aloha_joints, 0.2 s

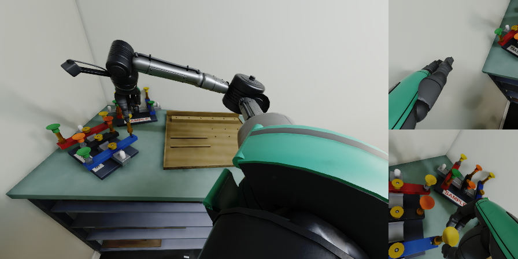R joints 106 65 -85 112 65 -91 77, 527 -285 1039, -3 5 -100, 85 -52 -6, 26, tips 15 26 124, 24 66 125, 6 66 125, -10 43 56, -22 42 51. L joints 121 51 -67 124 89 -105 71, 392 125 1190, 0 1 -100, -100 0 0, 29, tips 55 -104 74, 27 -143 97, 4 -154 102, -18 -145 97, -40 -121 88. Torso joints 235. Base. Head -55 31. Camera 112 -74 1302, 41 -70 -58, -81 -57 11
[2.106, 0.888, -1.176, 2.171, 1.551, -1.833, 1.246, 0.31, 0.055, -0.104, 0.074, 0.027, -0.143, 0.097, 0.004, -0.154, 0.102, -0.018, -0.145, 0.097, -0.040, -0.121, 0.088, 1.848, 1.129, -1.481, 1.950, 1.135, -1.594, 1.335, 0.27, 0.015, 0.026, 0.124, 0.024, 0.066, 0.125, 0.006, 0.066, 0.125, -0.010, 0.043, 0.056, -0.022, 0.042, 0.051, 0.235, 0.000, 0.000, 0.000, -0.961, 0.550]

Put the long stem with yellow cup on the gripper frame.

[2.106, 0.888, -1.176, 2.171, 1.550, -1.833, 1.246, 0.31, 0.055, -0.104, 0.074, 0.027, -0.143, 0.098, 0.004, -0.153, 0.103, -0.018, -0.145, 0.097, -0.040, -0.123, 0.085, 1.840, 1.135, -1.483, 1.953, 1.129, -1.585, 1.336, 0.11, 0.016, 0.035, 0.122, 0.023, 0.062, 0.124, 0.006, 0.062, 0.124, -0.010, 0.043, 0.056, -0.021, 0.041, 0.051, 0.235, 0.000, 0.000, 0.000, -0.961, 0.550]
